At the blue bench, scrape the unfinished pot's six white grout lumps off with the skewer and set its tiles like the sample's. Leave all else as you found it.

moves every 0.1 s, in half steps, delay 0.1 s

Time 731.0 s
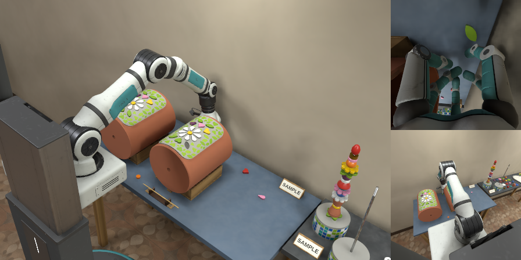C537 R533812642512597480599486491030t500477632i539488647m513519633r486519632l505501635e471690592

R499498506494514484500
R500500503497510490500
R500500500499504496500
hold
hold
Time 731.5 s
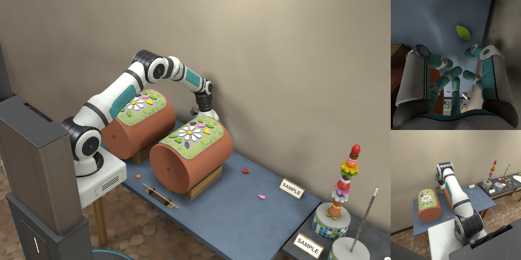C537 R533812644519595475595476482030t500477632i539488647m513519633r486519632l505501635e469693595

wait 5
R497504500499502498500
R497512503
R498516501
R500514497
R501512494
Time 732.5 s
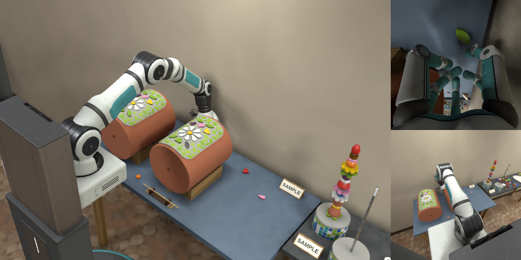C537 R532815644520594474595475482030t500477632i539488647m513519633r486519632l505501635e469695596

R501508494
R494502499
R488498505
R473498512
R462498516
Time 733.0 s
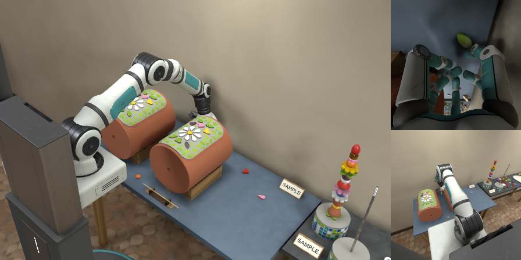C537 R531817645520594474595475482030t500477632i539488647m513519633r486519632l505501635e469695597

R454498520
R453498521
R453498521
R454498520
R456498519
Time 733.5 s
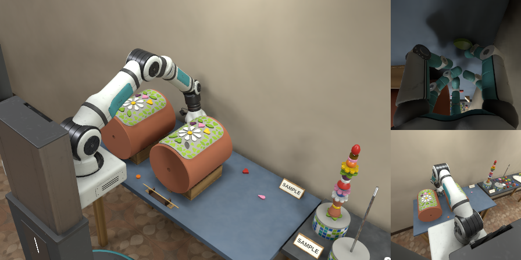C537 R520817650520594474595475482030t500477632i539488647m513519633r486519632l505501635e463694600

R459498519
R468498514
R482498507
R494494499
R505488496
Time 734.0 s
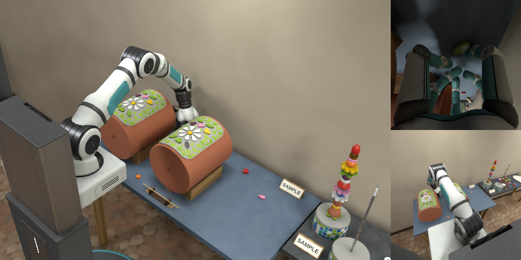C537 R511817655520594474595475482030t500477632i539488647m513519633r486519632l505501635e458693603

R509480492
R509476492
R508480494
R506486495
R505492496
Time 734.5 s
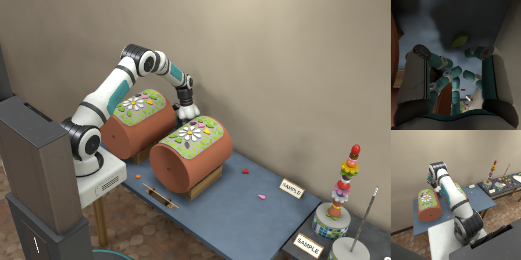C537 R512813654520595474595475482030t500477632i539488647m513519633r486519632l505501635e459690601

hold
hold
hold
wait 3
R500494497
R502486499503502500500
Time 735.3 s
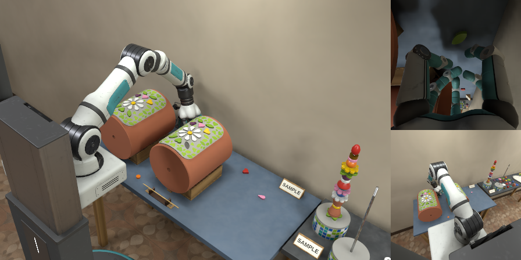C537 R513812654520594474595475482030t500477632i539488647m513519633r486519632l505501635e459690601

R504468499505506503500
R506446498508508506500
R505420496512506508500
R501404494513504510500
R497396490512500511500
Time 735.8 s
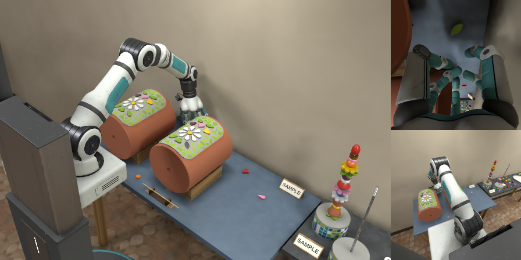C537 R513798654514597480595481476030t500477632i539488647m513519633r486519632l505501635e459682596

R490394485510498512500
R485394482512496511500
R483396480512496511500
R484398477512494511500
R482404479512494508500
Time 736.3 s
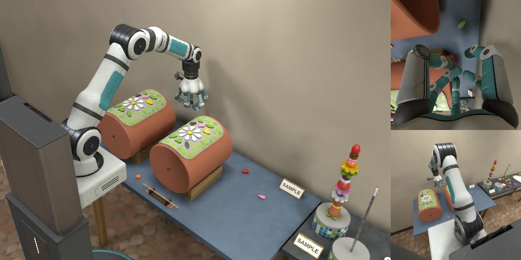C537 R510771650505599491597493477030t500477632i539488647m513519633r486519632l505501635e454664583

R485418482511494507500
R487436485509496505500
R493462488505498503500
R496480493
R499492496501500502500
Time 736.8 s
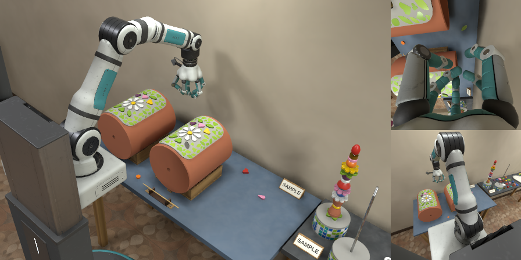C537 R506754647501600499598499481030t500477632i539488647m513519633r486519632l505501635e449653572

hold
hold
Rt500498502i530490503m499498499r501499499l477493514
Rt500495505i570477486m496493496r505494496l422475517
Rt500488504i570477481m501500500r501500500l385463492
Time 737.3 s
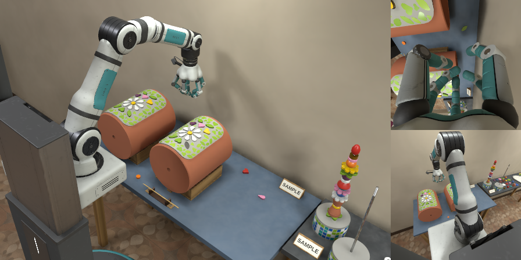C537 R506753647500600500598500481030t500476633i552484650m513518632r487518632l496499642e448653572

Rt500493498r499501501
Rt500499496
Rt500505497i505498495m501502501
Rt500506499
Rt500503500m499499500r501499500
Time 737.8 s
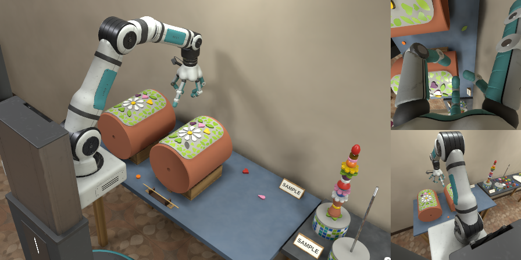C537 R506754647500600500598500481033t500472633i612464630m514518632r487518632l389464630e448653572

Rt500505496i497501503m495493495r505493495l503501502
Rt500501499i501500500m501502500r499502500l499500500
R500502500500498500500
R502510506498496501500t500499502l498499498
R506528516498490504500
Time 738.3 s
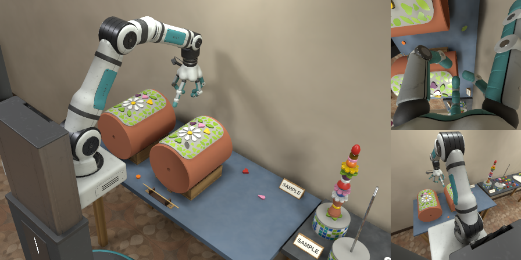C537 R506754647500600500598500482031t500475632i612464630m513519631r487519632l387464629e449653572

R508548525499486508500m501501501
R510572536500484513500i502499498
R511590541500484516500
R505606537501490510500
R499614527501498504500i500500499
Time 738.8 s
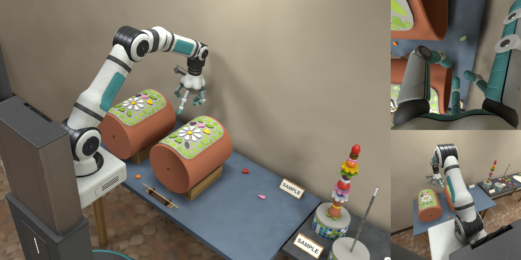C537 R508772656490599498599510494034t500475633i613463629m515520633r486520632l388463629e457665583

R493618519500500497500
R490618513501500492500
R492610506504498489500
R494600499505498488500i500500501
R496580495504496489500
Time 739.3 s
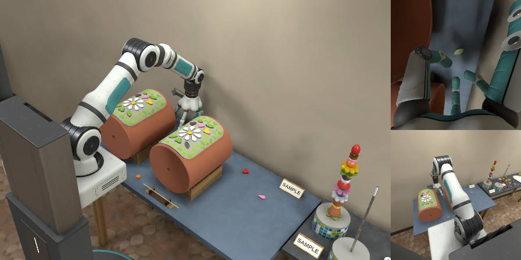C537 R507804661494600498600505495034t500475633i612464629m515520633r486520632l388463629e462681594

R496560495504494492500i500500501
R499534496503496495500
R499516496
R500502497i501500499
hold
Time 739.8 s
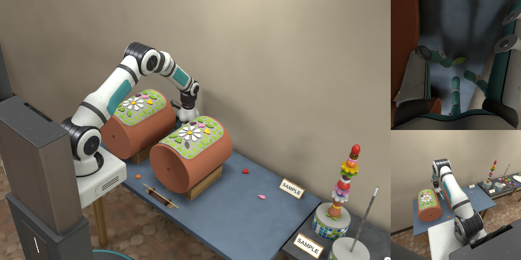C537 R506816660500600500600500498034t500475633i612464630m515520633r486520632l388463629e462686597

hold
hold
Ri502499498
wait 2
R501508507499498498500t500504500i500500499m498497500r502497500
R500518516499496498500t500505500m497496500r502496500
R499526514500496500500t500505500m497496500r503496500
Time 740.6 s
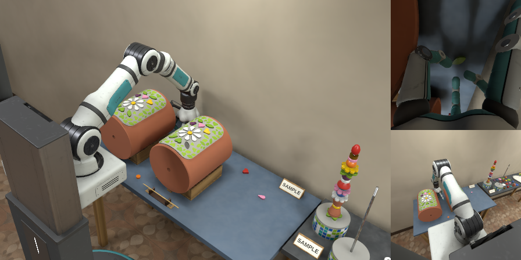C537 R506816661500600500600500499033t500476633i613463629m514520633r486520632l388463629e462687597

R502526509502496499500t500505500m497496500r503496500
R501522502t500505500m497496500r503496500
R500514500t500505500m497496500r503496500
Rt500505500m497496500r503496500
Rt500505500m497496500r503496500
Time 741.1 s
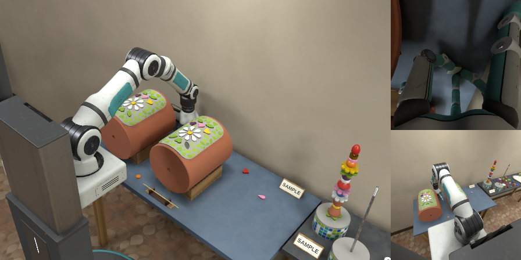C537 R506823664501600500600499501018t500484633i608465633m510514633r490514633l388463629e463693600

R500498497t500500499m497495500r500500499
Rt500502498m499498498r501498498l500500501
Rt500504496i502499498m498497496r502497496l502501502
Ri498501502r502497498l506502505
Ri496501503l506502505
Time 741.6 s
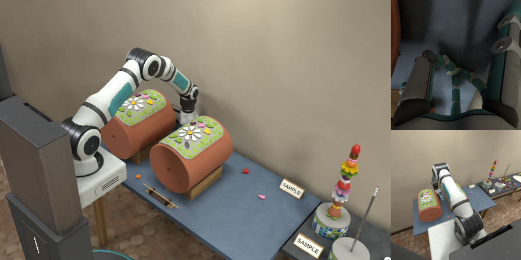C537 R506823664501600500600499501014t500485633i608465633m508511633r491513632l388463629e463693600

Ri495502504l506502505
Ri495501504r502496498l506502505
Ri494502504l506502505
Rt500505497l506502504
R500494497i496501503r502495497l506502504
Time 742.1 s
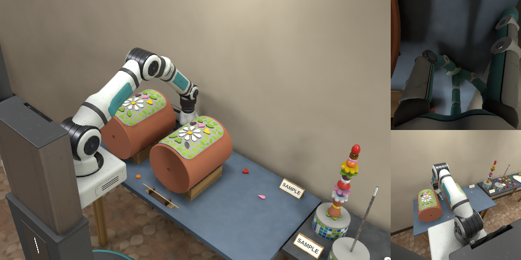C537 R506823664501600500600499501014t500485633i603466637m508511632r491513633l396466637e463693600

R499486496500500503500t500506496i494502504l506502504
R501464494499500506500m497497497r502494496l507502504
R502438493499502508500i498501501l507502504
R502410490499502511500i498501501l507502504
R501392489500504516500i498501501l506502503
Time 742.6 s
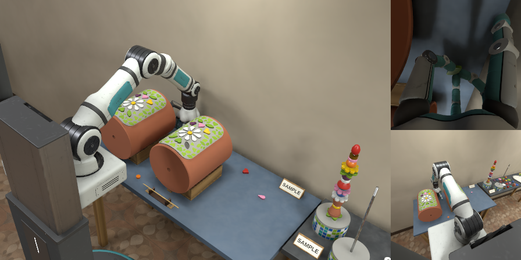C537 R506816663497600500600503501014t500485633i597469642m508512632r491513633l405469642e463689598

R504382489504504517500
R506380485508504516500i497501502m498497498
R506384469507506515500
R504392452506506513500
R503404432505502512500
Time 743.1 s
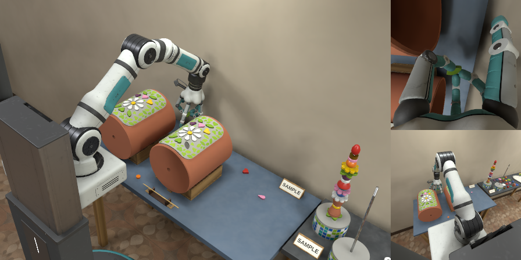C537 R507786659484599504599516497014t500485633i594470643m508512633r491513633l411471645e462673587

R502414418505498512500
R500426406505494509500
R499438396504490507500i501500499r502493496
R501448389505486506500
R503458385508484504500
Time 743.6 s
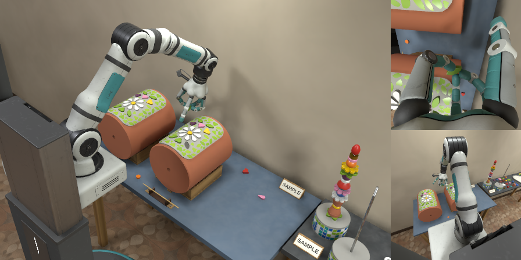C537 R507764637475596509597525501014t500485633i593470644m508512633r491513633l411471645e457656570

R502470381510484502500i498500501
R502480378511484501500
R504490380512484498500
R504496380512484495500
R501502379510484494500
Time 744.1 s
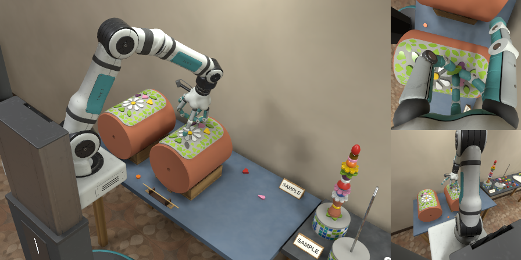C537 R508757606472595515595525518014t500485633i592470644m508512633r491513633l411471645e450645551

R499506386509486492500
R497508406506490492500
R497508427505492493500
R498506454502494496500m499497498r501493495
R499504477
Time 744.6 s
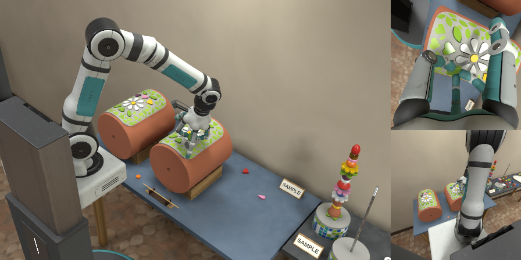C537 R508758581476595520594517530014t500485633i592470645m508512633r491513633l411471645e444641540

R498502491
R499500496500500500500
hold
hold
hold
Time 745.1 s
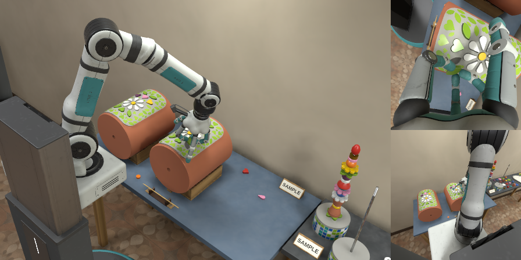C537 R508759577477595521593516532014t500485633i591470645m508512633r490513633l411471645e443640539

hold
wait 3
R496504501502498499500
R493510504
R491514505500498497500
R491516505500498497500
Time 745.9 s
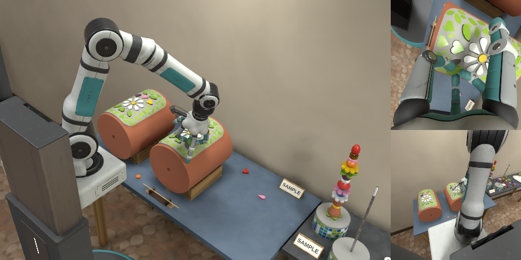C537 R507761577477595521593515533014t500485633i591470645m508512633r490513633l411471645e443640539

R493518504
R494518502500498500500
R497512503
R498506501
R498502501m499498499r503493495
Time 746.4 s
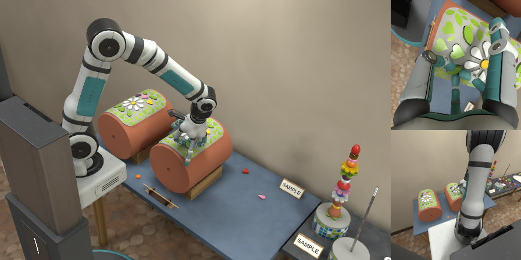C537 R506765578478595520593515534014t500485633i591470645m508512633r490513633l411471645e445641540

hold
hold
R502502499
R500502497
R499502496
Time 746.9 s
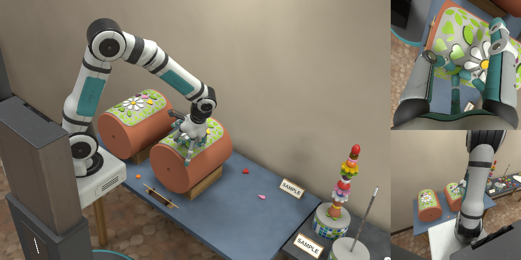C537 R506765579478595520593514534014t500485633i591470645m509511633r490512632l411471645e445641541

R496500495
R496500498
hold
R497500500
R500500500
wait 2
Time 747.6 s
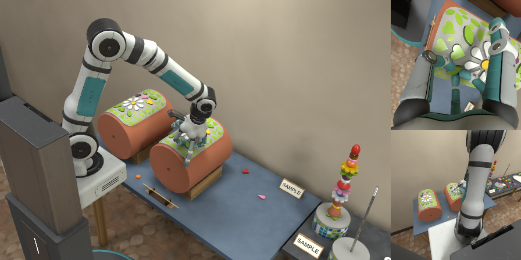C537 R506765578478595520593515534014t500485633i591470645m509512633r490513633l411471645e445641540

R499498498t500503498m500499500r502497498
R499496498t500499500m500499500r500499500
R500492497m500501500r500501500
R502488496m501501500r499501500
R500490497t500498500m501502500
Rt500497500i508498495m502503500r498503500l491497495
Ri512496492r499502500l487496492
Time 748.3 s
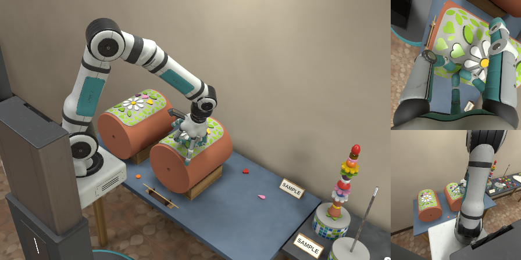C537 R506764578478595520593515534016t500484633i591470645m509512633r490513633l411471645e444641540

Ri516495489l487496492
R500498497t500503500i516495488m498498500r502498500l482494487
R501496492501500502500t500506500m497496500r503496500
R501496489501500504500m497495500r503496500
R501498492t500506500m497495500r503496500l497499497
